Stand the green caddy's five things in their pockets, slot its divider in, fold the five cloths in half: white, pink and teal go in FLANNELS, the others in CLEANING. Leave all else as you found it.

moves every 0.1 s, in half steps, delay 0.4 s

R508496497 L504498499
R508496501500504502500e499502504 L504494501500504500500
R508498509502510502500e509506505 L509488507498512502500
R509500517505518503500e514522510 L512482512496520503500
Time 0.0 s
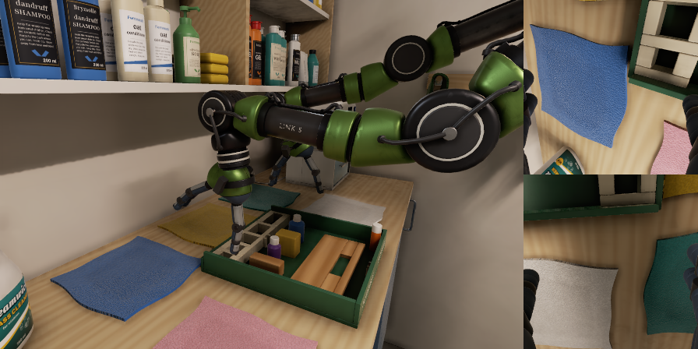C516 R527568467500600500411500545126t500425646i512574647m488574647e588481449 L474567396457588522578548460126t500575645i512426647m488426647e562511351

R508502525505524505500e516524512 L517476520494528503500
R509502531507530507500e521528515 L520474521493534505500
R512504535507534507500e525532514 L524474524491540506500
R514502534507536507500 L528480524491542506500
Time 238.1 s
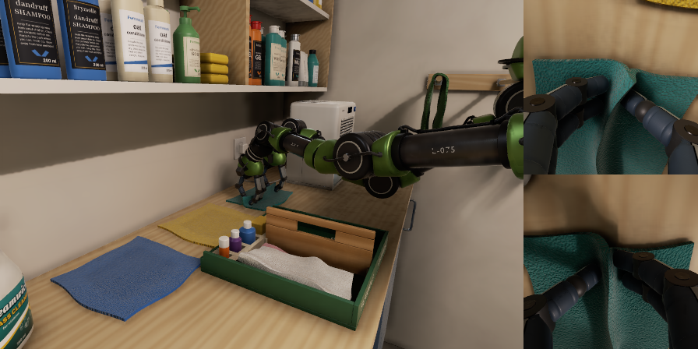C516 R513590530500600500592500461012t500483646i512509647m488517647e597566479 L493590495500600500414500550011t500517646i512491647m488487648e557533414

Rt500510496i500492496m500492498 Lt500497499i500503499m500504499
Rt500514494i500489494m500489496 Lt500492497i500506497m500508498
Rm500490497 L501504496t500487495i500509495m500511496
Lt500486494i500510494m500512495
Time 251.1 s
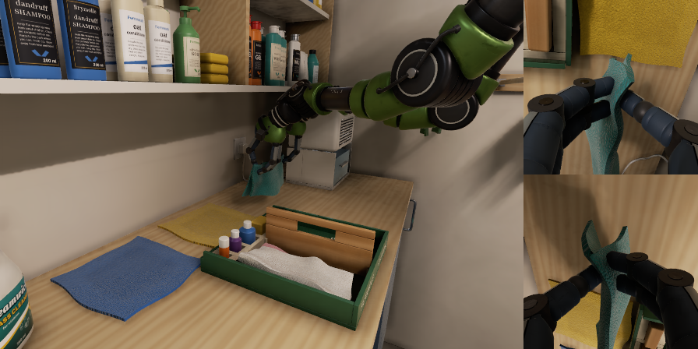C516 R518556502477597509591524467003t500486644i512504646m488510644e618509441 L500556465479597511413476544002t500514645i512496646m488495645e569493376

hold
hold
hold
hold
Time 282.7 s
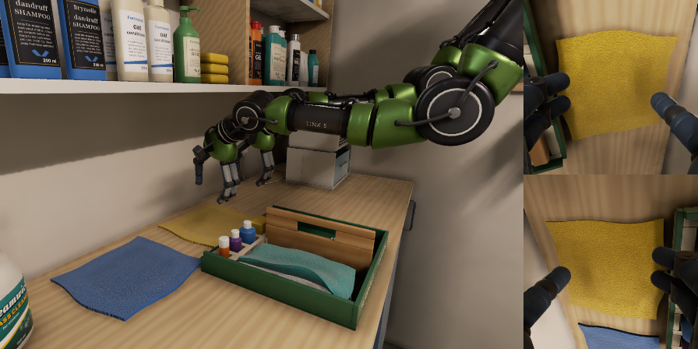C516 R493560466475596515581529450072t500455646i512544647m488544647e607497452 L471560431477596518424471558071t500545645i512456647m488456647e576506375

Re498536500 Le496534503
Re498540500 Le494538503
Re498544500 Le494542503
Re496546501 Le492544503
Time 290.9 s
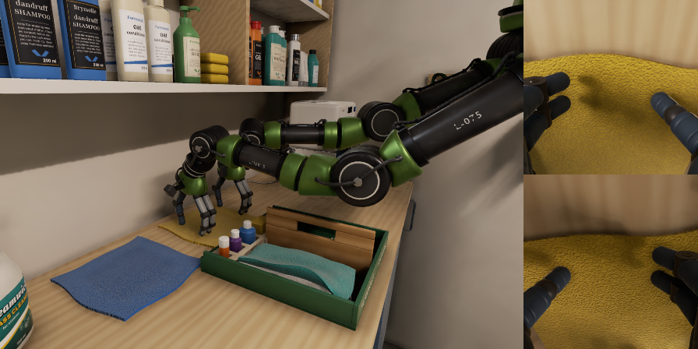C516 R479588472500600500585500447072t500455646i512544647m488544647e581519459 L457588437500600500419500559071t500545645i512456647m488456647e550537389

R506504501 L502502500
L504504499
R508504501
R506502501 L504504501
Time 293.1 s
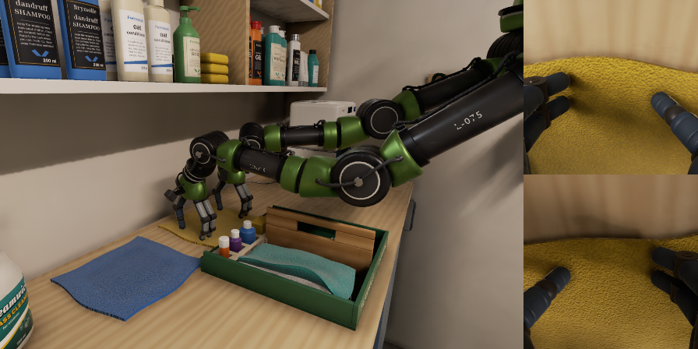C516 R479590472500600500585500447071t500455646i512543646m488544647e580517459 L457591437500600500419500559072t500545645i512456647m488456646e550537389

E358479
Rm500501500 E342477
L503498501 E337476
E343476
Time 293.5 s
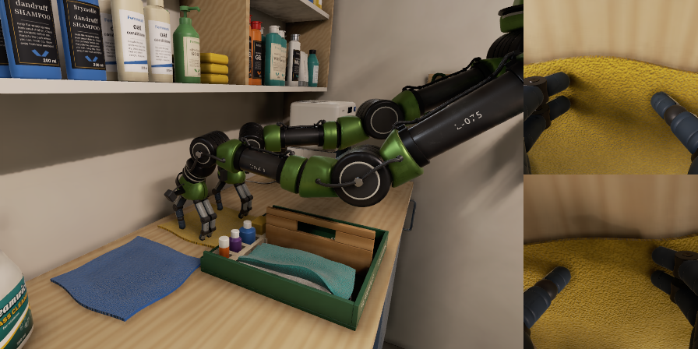C516 R479590472500600500585500447072t500455646i512544647m488544647e580517459 L457591437500600500419500559072t500545645i512456647m488456646e550537389

Li500498500 E359479
E384483
E416488
hold
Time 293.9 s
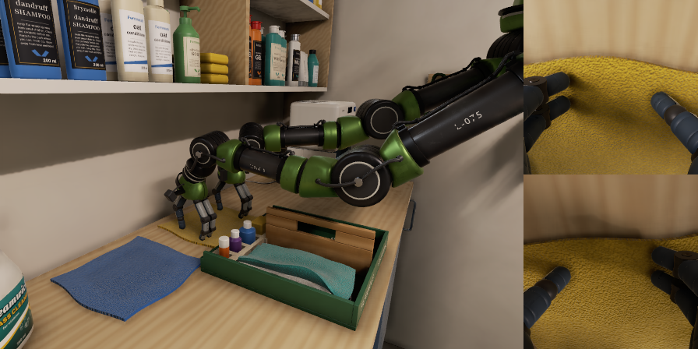C516 R479590472500600500585500447072t500455646i512544647m488544647e580517459 L457591437500600500419500559072t500545645i512456647m488456646e550537389

Ri500501499
hold
hold
hold
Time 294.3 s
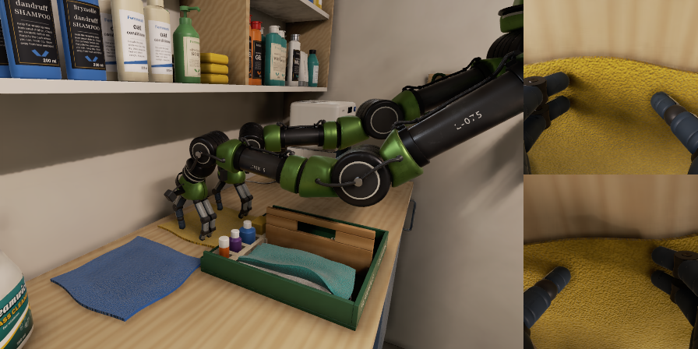C516 R479590472500600500585500447072t500455646i512544647m488544647e580517459 L457591437500600500419500559072t500545645i512456646m488456646e550537389

Ri500500501
hold
Rt500501499
Re490474502
Li500499500
Re484456502 L504496500i500499501
R506498500500500500500t500499501
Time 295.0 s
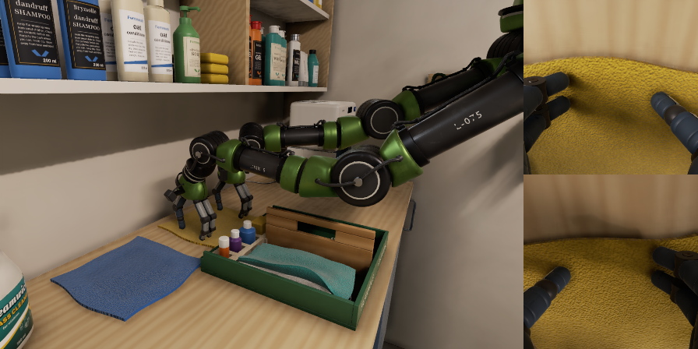C516 R479590472500600500585500447072t500455645i512544647m488544647e580518459 L457591437500600500419500559072t500545645i512456646m488456646e550537389

Li500501500
hold
R508498500i500499499
hold
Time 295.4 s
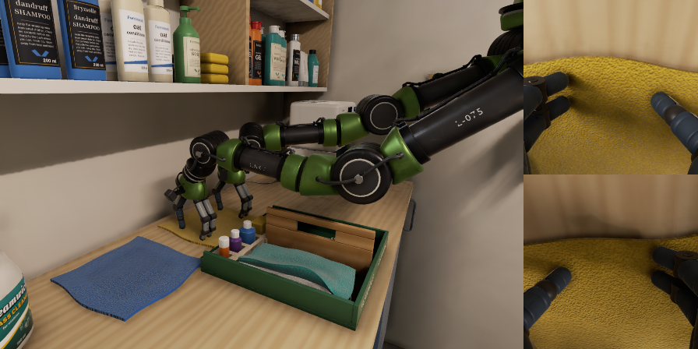C516 R479590472500600500585500447071t500456645i512544647m488544647e578513459 L457590437500600500419500559072t500545645i512455647m488456646e550535389

hold
hold
E510500
Ri500501501 E534502
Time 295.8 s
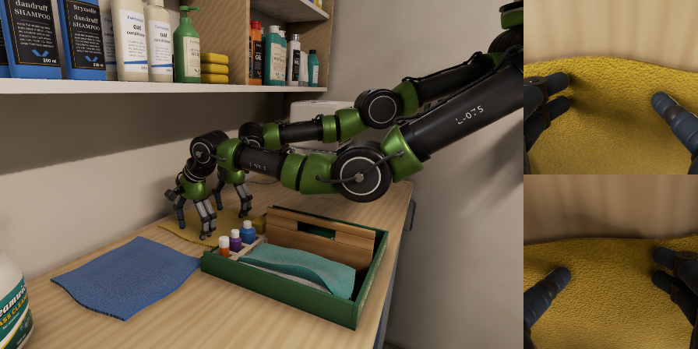C516 R479590472500600500584500446071t500455646i512543646m488544647e578511459 L458590437500600500419500559072t500545645i512456647m488456646e550535389

E567505
E602508
E629511
E646512
E648512
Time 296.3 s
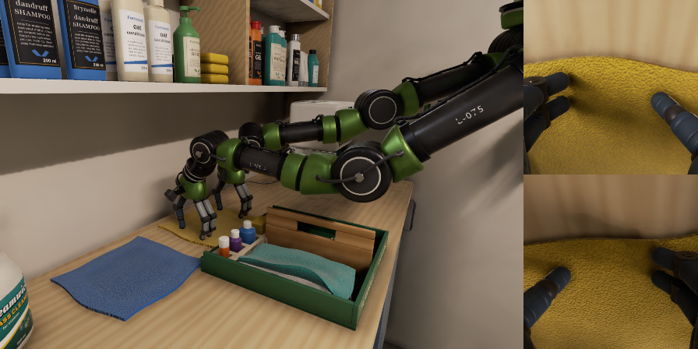C516 R479590472500600500584500446072t500455646i512544646m488544647e578511459 L458590437500600500419500559072t500545645i512456647m488456646e550535389

E637511
Ri500500499m500500499 E613509
E578506
hold
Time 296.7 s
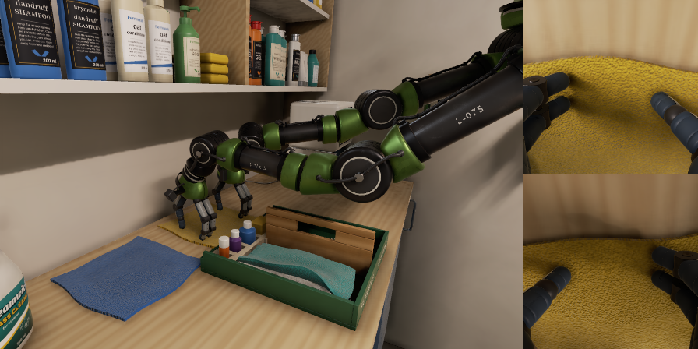C516 R479590472500600500584500447072t500455646i512544647m488544647e578511459 L458590437500600500419500559072t500545645i512456647m488456646e550535389

hold
Ri500500501m500500501
hold
hold
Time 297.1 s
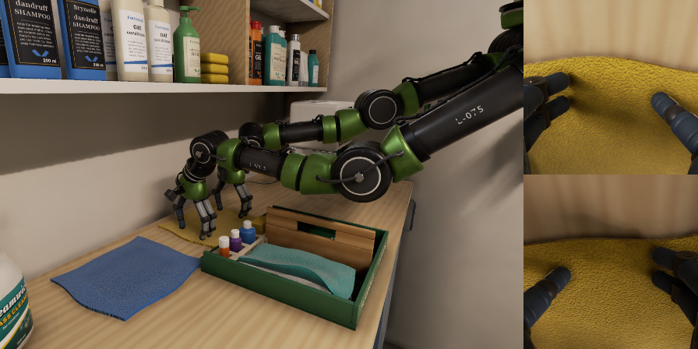C516 R479590472500600500584500446072t500455646i512544646m488544646e578511459 L458590437500600500419500559072t500545645i512456647m488456646e550535389

Rt500499499
hold
Rt500505500i500495500m500495500 L503500501t500495500i500505500m500505501
R507500501 L503502501
Rt500506501m500495500 L503504501t500495500i500505500m500505500
R509502500t500505500i500495500m500495500 L503506501t500495500i500505500m500505500
R509502500t500505500i500495500m500495500 Lt500495500i500505500m500505500
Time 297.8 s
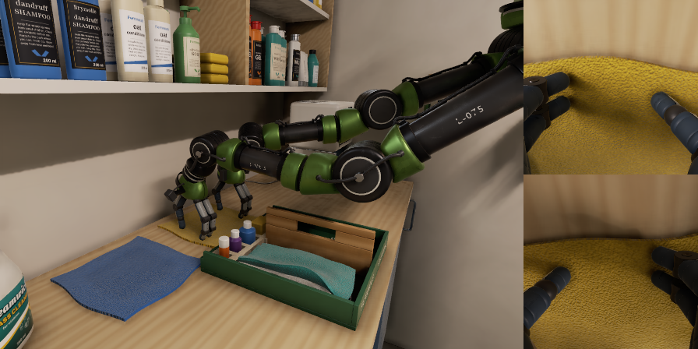C516 R479590472500600500584500447072t500455645i512544647m488544647e578511459 L458590437500600500419500559072t500545645i512456647m488456646e550535389

Rt500505500i500495500m500495500 Lt500495500i500505500m500505500
Rt500505500i500495500m500495500 L504506498t500495500i500505500m500505500
R505504502t500505500i500495500m500495500 Lt500495500i500505500m500505500
Rt500505500i500495500m500495500 Lt500495500i500505500m500505500
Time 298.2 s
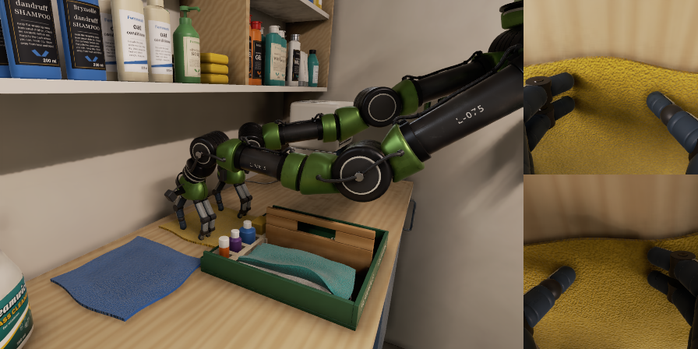C516 R479591472500600500584500446060t500461645i512538647m488539647e577510459 L457591438500600500419500559061t500539645i512461647m488462647e550535389

R507504501t500505500i500495500m500495500 Lt500495500i500505500m500505500
Rt500505500i500495500m500495500 Lt500495500i500505500m500505500
Rt500505500i500495500m500495500 Lt500495500i500505500m500505500
Rt500505500i500494500m500495500 Lt500495500i500505500m500505500
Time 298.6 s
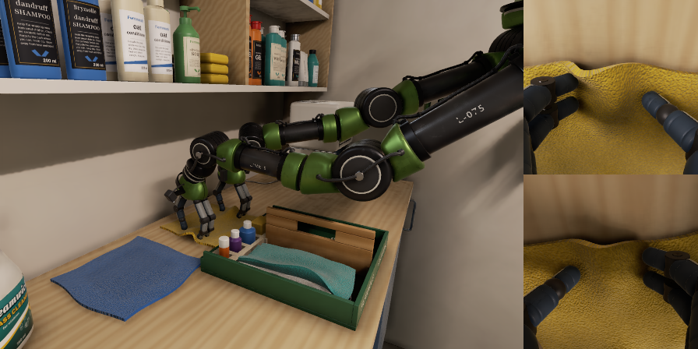C516 R479591472500600500585500447053t500465646i512535647m488536647e577508459 L457591437500600500419500559054t500536645i512465647m488465647e550535389

Rt500505500i500494500m500495500 Lt500495500i500505500m500505500
Rt500505500i500494500m500495500 L504504500t500495500i500505500m500505500
Rt500505500i500494500m500495500 Lt500495500i500505500m500505500
Rt500505500i500494500m500495500 L504506500t500495500i500505500m500505500
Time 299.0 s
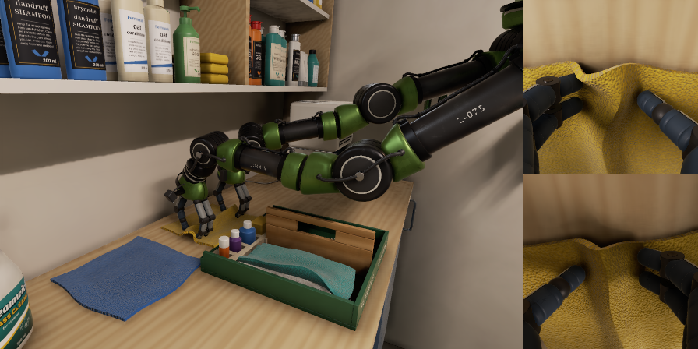C516 R479591472500600500585500447043t500470646i512530647m488531647e576508459 L457591437500600500419500559044t500531646i512470647m488469647e550535389

Rt500505500i500494500m500495500 Lt500495500i500505500m500505500
R509504500t500505500i500494500m500495500 Lt500495500i500505500m500505500
Rt500505500i500494500m500495500 Lt500495500i500505500m500505500
Rt500505500i500494500m500495500 Lt500495500i500505500m500505500
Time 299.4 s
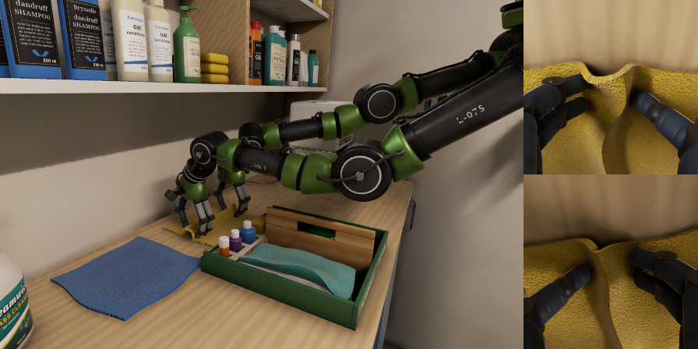C516 R479591472500600500585500447033t500475646i512524647m488526647e576508459 L457591438500600500419500559035t500526646i512474646m488474647e550535389

Rt500505500i500494500m500495500 Lt500495500i500505500m500505500
Rt500505500i500494500m500495500 Lt500495500i500505500m500505500
Rt500506500i500493499m500495500 L504504498t500495500i500505500m500505500
Rt500506500i500493499m500495500 Lt500495500i500505500m500505500
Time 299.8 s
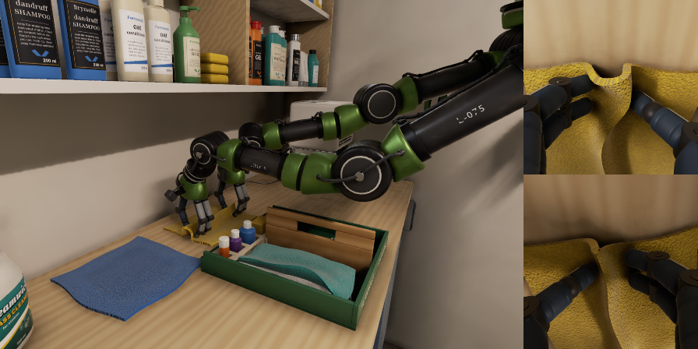C516 R479591472500600500584500447023t500480646i512518647m488521646e576508459 L457591438500600500419500559025t500522646i512479646m488479647e550535389

Rt500501499i500493499m500495500 L504506498t500494500i500505500m500505500
Ri500494499m500495500 Lt500494500i500505500m500506500
Rt500500499i500494499m500494500 Lt500499500i500505500m500506500
Ri500494500m500494500 L504506498t500500499i500506500m500507499
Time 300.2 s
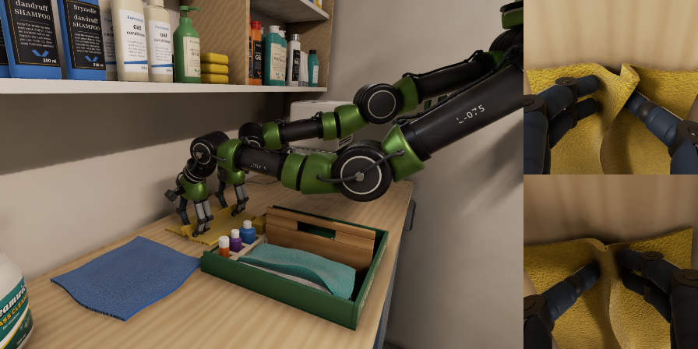C516 R479590472500600500585500447015t500483646i512514647m488516647e576508459 L457591438500600500419500559017t500518646i512484647m488483647e550535389

Ri500494500m500494500 Li500506500m500503499
Rt500501500i500493499m500493499 Li500506500
Ri500492499m500493499 Li500507499
Ri500492499m500493499 Li500507499
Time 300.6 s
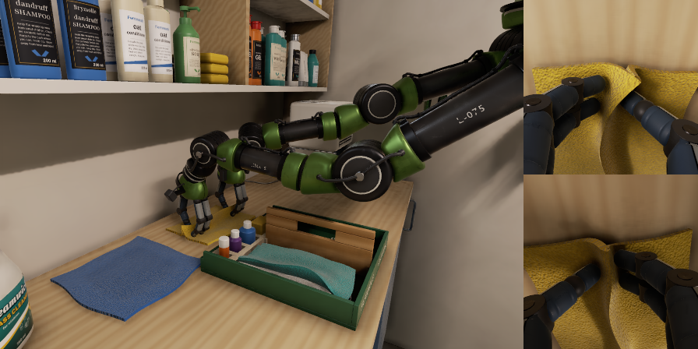C516 R479590472500600500585500447013t500482646i512511647m488513647e576508459 L457590438500600500419500559013t500516647i512488647m488484648e550535389

Ri500498499m500493499 Li500505499
Rm500493500 Lt500494498i500505498m500506498
R507504501t500503499i500495498m500498499 L503504501t500489496i500508496m500510497
Rt500508497i500491497m500495497 Lt500486494i500511494m500512495
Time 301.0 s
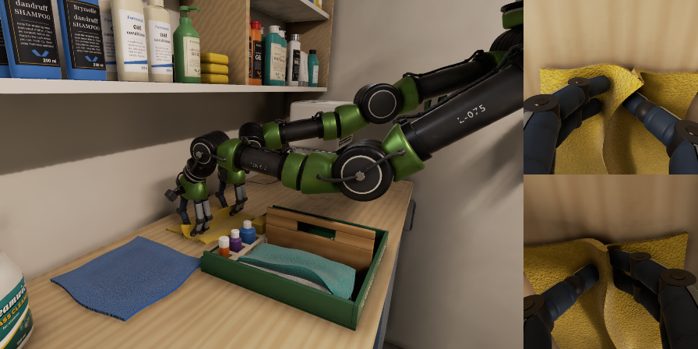C516 R479590472500600500585500447008t500482646i512506648m488508647e576508459 L458590437500600500419500559011t500518646i512493648m488485647e550535389

Rt500513495i500487495m500492495 L503504501
Rt500514494i500487494m500490495
Rt500513495 L504504498i500510496m500505498
Rm500491496 L504504498
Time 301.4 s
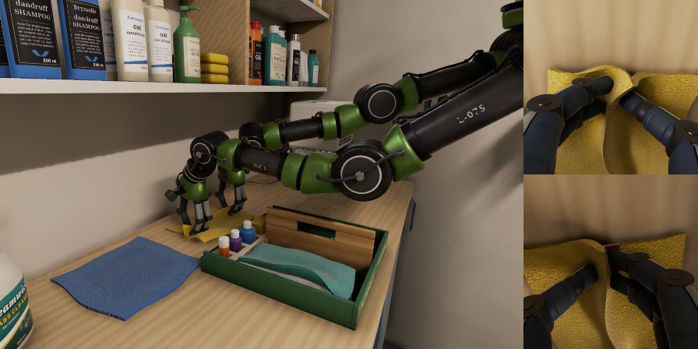C516 R479590472500600500585500447006t500482646i512505647m488504647e577509459 L458591437500600500419500559005t500514644i512495647m488489646e550535389

hold
R509504500
L504506498
hold
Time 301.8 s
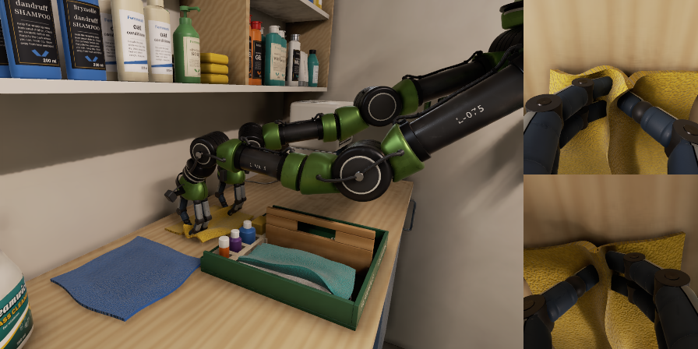C516 R479591472500600500585500447002t500483645i512502646m488504646e577510459 L457591438500600500419500559002t500513644i512495646m488493644e550535389

hold
hold
hold
hold
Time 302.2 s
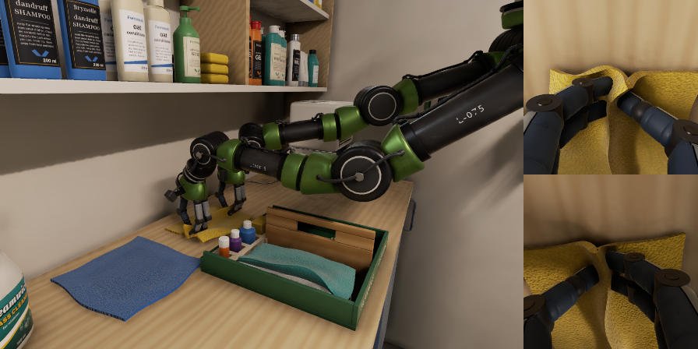C516 R479591472500600500585500447002t500483645i512502646m488504646e577509459 L457591438500600500419500559002t500513644i512495646m488493644e550535389

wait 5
R509500500e496488502 L504500498
R509486500e496476502 L504486498e496480502
R509468500e496458502 L504468498e496462502
R509450500e501452502 L502450499e496446502
R509440500e499442503 L504442500e495438503
R512448501e499450503 L504450500e495446503
R512468501e499466503 L504470500e495464503
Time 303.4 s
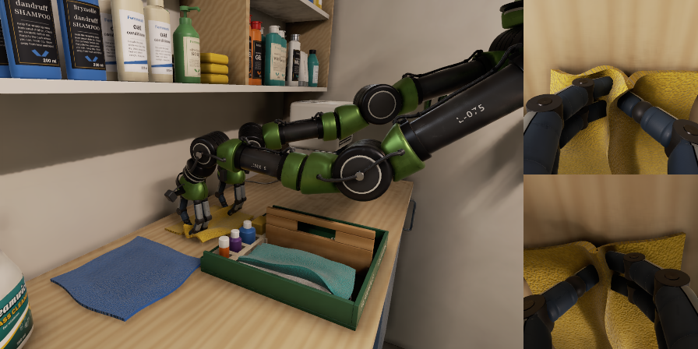C516 R479590472500600500585500447002t500483645i512502646m488504646e577506459 L457590437500600500419500559001t500513644i512495646m488493644e550533389

hold
hold
hold
R507494501
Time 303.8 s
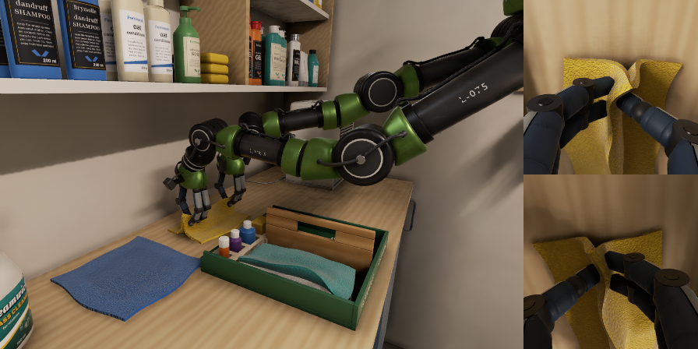C516 R479582472500600500584500447002t500484645i512502646m488504646e577498459 L458582437500600500419500559001t500513644i512495646m488493644e550525389

hold
hold
R509492500502500504500 L504492500502500504500
R509488500503500505500 L504488500504500504500
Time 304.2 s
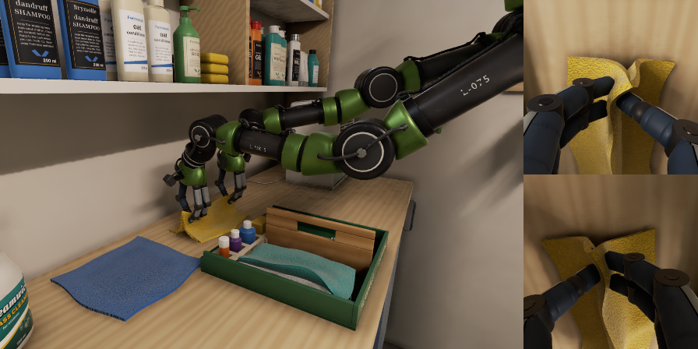C516 R479581472501600500584500446002t500484645i512502646m488504646e577498459 L457581437500600500419500559001t500513644i512495646m488493644e550524389

R513484498504500509500 L506484499506500508500
R513476498505498511500 L508480498507500510500
R514472497506498513500 L508474498508500512500
R512468496509498513500 L509472496509500513500
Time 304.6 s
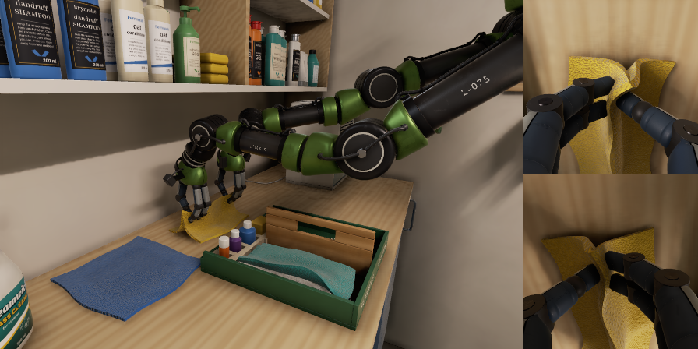C516 R479581472500600501584501447002t500484645i512502646m488504646e579503459 L457581437499600500419499559001t500513644i512495646m488493644e551525388

R512468496509500513500 L509468496509500513500
R512468496510500515500 L511470495509500513500
R513468496509502513500 L513468496509500513500
R518468496509500513500 L515468495509500513500
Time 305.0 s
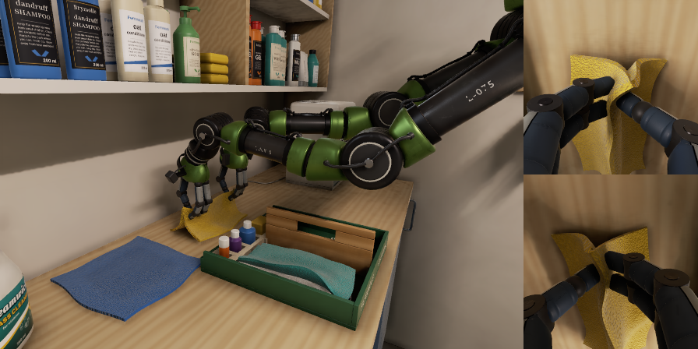C516 R480577472494600504585507447002t500483645i512502646m488504646e586516457 L458577437494600505419492559001t500513644i512495646m488493644e554530386

R520466495509500513500 L519466493511500513500
R523468493507500514500 L518466491511502513500
R522466491506502513500 L521466489508502512500
R524468490504502509500 L521468489504502509500
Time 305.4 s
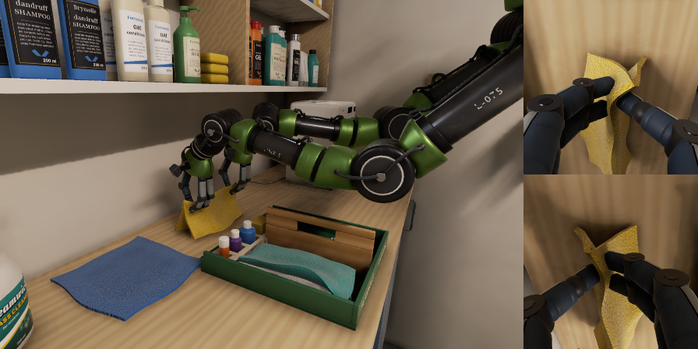C516 R481572471486599509584517448002t500483645i512501646m488504646e592524456 L459572437486599510420483558001t500513644i512496646m488493644e559535383

R524468490505502506500 L522468491504500507500
R527472491 L525472492
R529472490502502504500 L525472492
R530474489501502502500 L527474491501500502500
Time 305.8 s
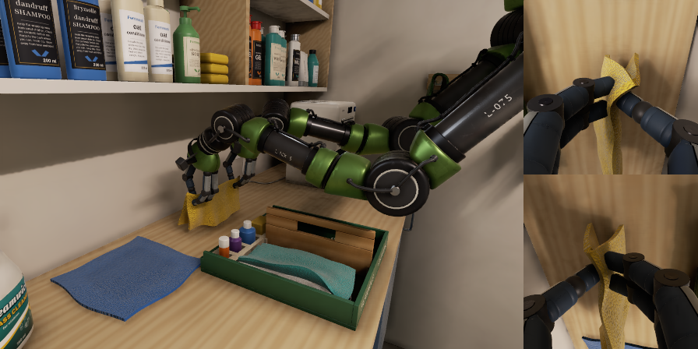C516 R484567470478597513582526448002t500483645i512501646m488503646e598530454 L462567435479597516422474558001t500513644i512496646m488493644e564540380

R530474489501504502500 L527474491
R530476489 L527474491
R530476489500504500500 L527474491500502500500
R530476489500504500500 L527476491
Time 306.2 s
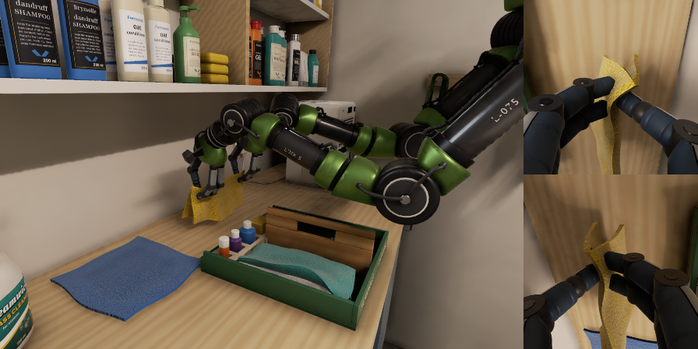C516 R488562468476596515581529448002t500483645i512501646m488503646e601534453 L466562434477596517423471557001t500513644i512496646m488494644e567542379

R530474489499506498500 L525476492499502498500
R530476489498506496500 L523476493498502496500
R530476492498506496500 L522476496
R528480493498506496500 L521478496498502496500
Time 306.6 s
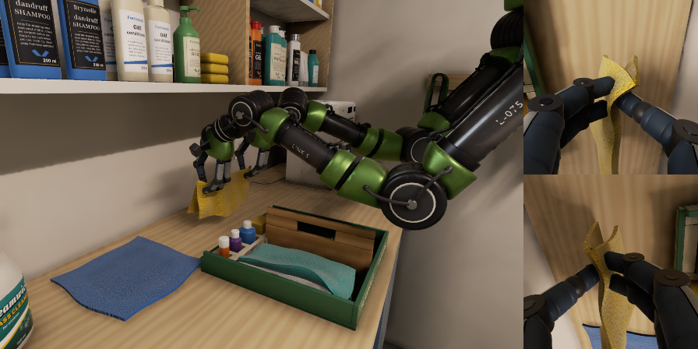C516 R494557466476596516579529446002t500483645i512501646m488503646e604536452 L470558432476596517424471558001t500513644i512496646m488494644e569543378

R522484496498504496500 L517482498
R518488496 L513488498498502496500
R513492498499502498500 L508492498
hold
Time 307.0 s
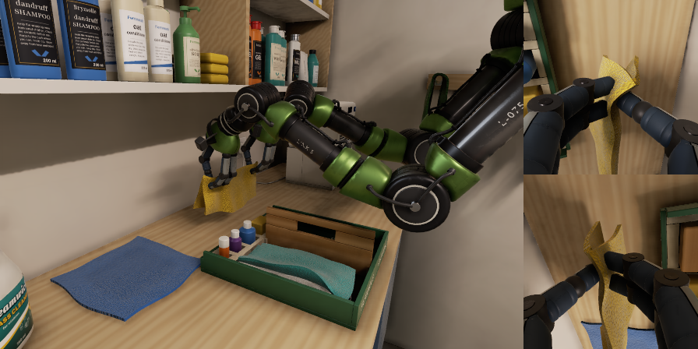C516 R498554464477596516578528444002t500483645i512501646m488503646e605537451 L473555431478596517424472558001t500513644i512496646m488494644e570544378

hold
hold
R503498501
hold
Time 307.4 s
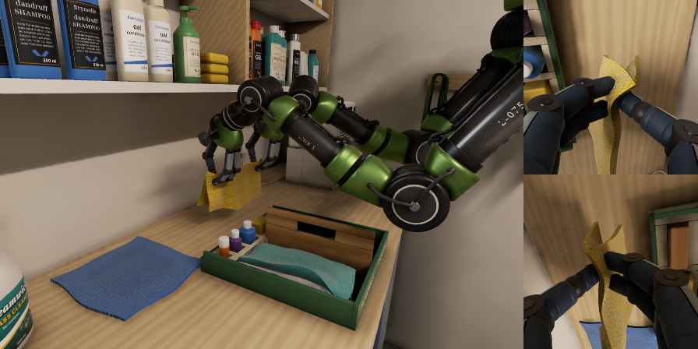C516 R500553463479596516577526442002t500483645i512501646m488503646e605537450 L475553431480597516424474559001t500513644i512496646m488494644e569544378

hold
hold
hold
hold
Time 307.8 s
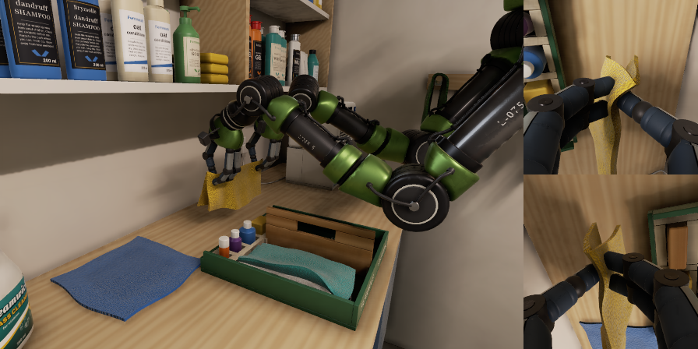C516 R500553463479597516577526442002t500483645i512501646m488503646e605537450 L475553431480597516424474559001t500513644i512496646m488493644e569543378

hold
hold
hold
hold
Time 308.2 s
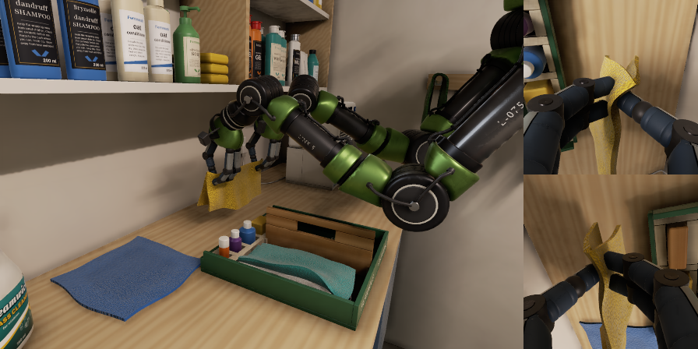C516 R500553463479597516577526442002t500483645i512501646m488503646e605537450 L475553431480597516424474559001t500513644i512496646m488493644e569543378

hold
hold
L503498501
hold
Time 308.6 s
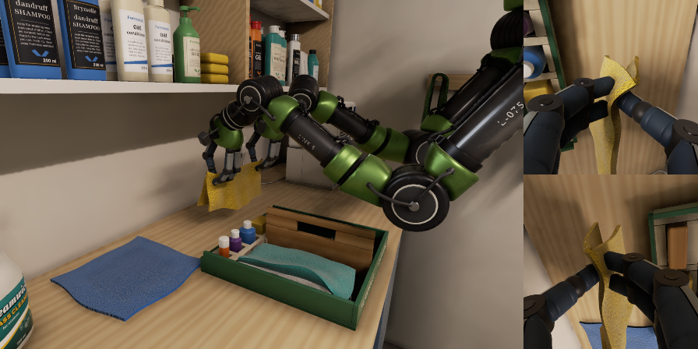C516 R500553463479597516577526442002t500483645i512501646m488503646e605537450 L475553431480597516424474559001t500513644i512496646m488493644e569543378

Re501490502 Le502492499
R503500501e503486501 Le504486498
Re505478502 Le507480496
Re508476503 Le509476496
Re508472503 Le511472495
Re510466502 Le511468495
Re510462502 Le513464494
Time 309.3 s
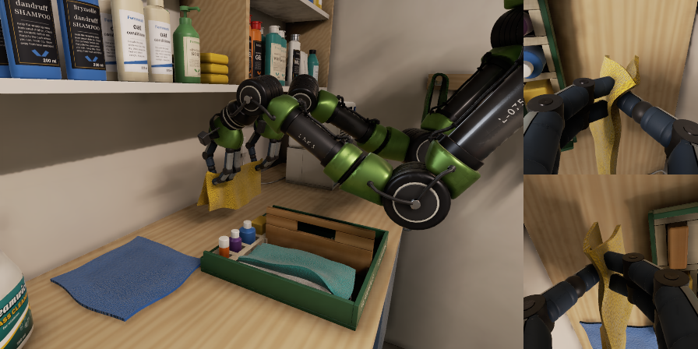C516 R500553463479597516577526442002t500483645i512501646m488503646e606535450 L475553431480597516424474559001t500513644i512496646m488494644e570542378

Re510458502 L502500499e513458494
Re510456502 Le513456494
Re510454502 Le513454496
Re510454502 Le513454496
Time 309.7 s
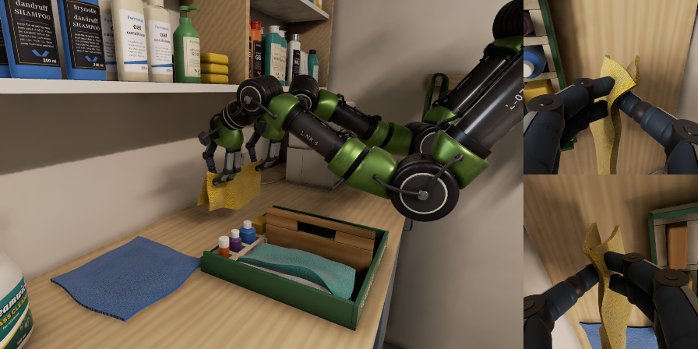C516 R500553463479597516577526442002t500483645i512501646m488503646e608530451 L475553431480597516424474559001t500513644i512496646m488494644e572537377

Re508452503 L503498501e512452496
Re506452504 Le510452497
Re505450502 Le510452497
Re505450502 Le507452496
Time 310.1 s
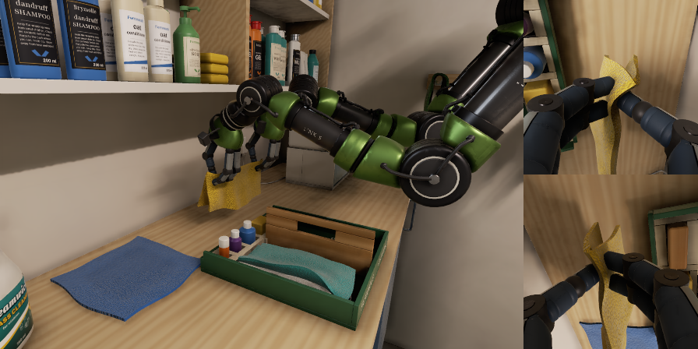C516 R500553463479597516577526442002t500483645i512501646m488503646e610523451 L475553431480597516424474559001t500513644i512496646m488493644e574529376

Re504450503 Le507450496
Re503448501 Le505450497
Re501452502 Le504454498
Re499458503 Le502460499
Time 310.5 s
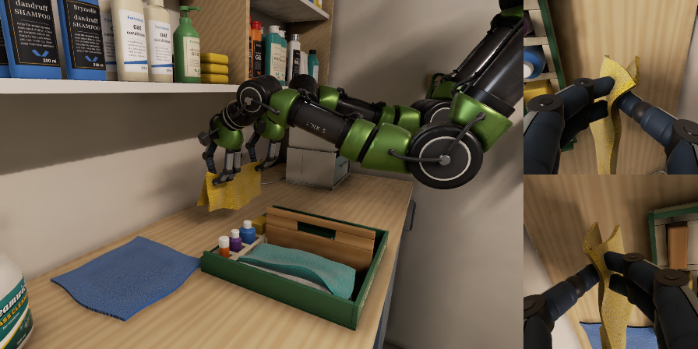C516 R500553463479597516577526442002t500483645i512501646m488503646e611515451 L475553431480597516424474559001t500513644i512496646m488494644e576522375

R503496501e498466501 Le502466499
Re498472501 L502496499e500472500
Le498478501
hold
